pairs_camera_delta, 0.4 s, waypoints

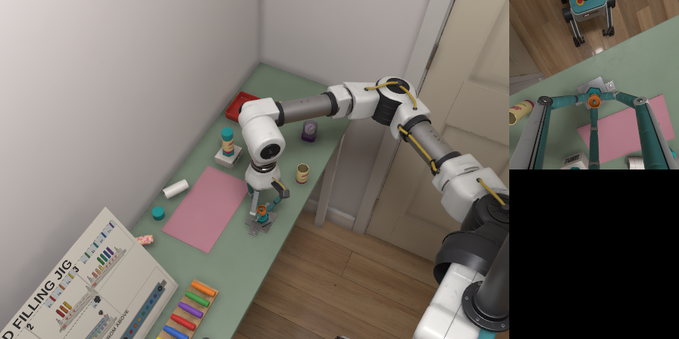R 19 107 1298, -1 59 81, -99 10 -9, 24, tips 0 -18 199, 16 10 199, -16 9 200. Base. Camera 1161, 0 -59 -81

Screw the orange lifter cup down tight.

position x=+0 y=+0 z=+1 rotation rx=-0.2 ry=+4.0 rz=+5.4 grip=-17 thumb thumb_x=+0 thumb_y=+6 thumb_z=-2 index index_x=-7 index_y=-4 index_z=-2 middle middle_x=+8 middle_y=-5 middle_z=-3 | base forward=+0 left=+0 turn_left=+0.0
